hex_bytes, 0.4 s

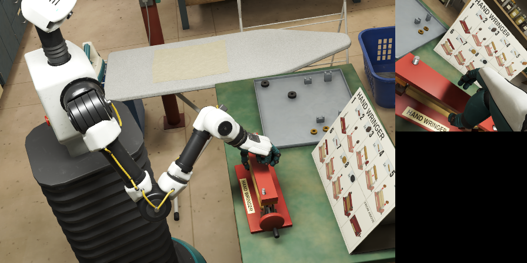R 36 1135 1095, 0 100 -3, 99 0 13, 62, tips 15 8 124, 24 85 125, 6 85 126, -10 41 61, -22 40 57. Base. Camera 1291, -9 66 74, 99 14 0

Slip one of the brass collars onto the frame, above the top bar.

83888E5C17FC80574B5D68008008008008008008008008007F680B8147FC7FE80C800800800
